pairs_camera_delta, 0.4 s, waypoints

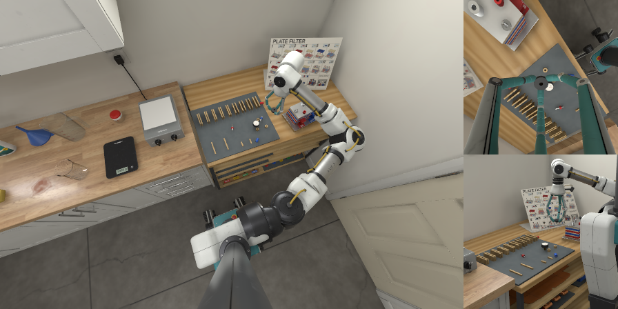R 234 -244 951, 0 36 93, -76 61 -24, 25, tips 0 -18 198, 16 9 199, -17 10 199. Base. Camera 973, 0 -36 -93

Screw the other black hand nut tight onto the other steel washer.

position x=+123 y=-33 z=+6 rotation rx=+0.3 ry=-14.9 rz=-39.1 grip=-15 thumb thumb_x=+0 thumb_y=+11 thumb_z=-4 index index_x=-16 index_y=-7 index_z=-6 middle middle_x=+17 middle_y=-11 middle_z=-7 | base forward=+0 left=+0 turn_left=+0.0
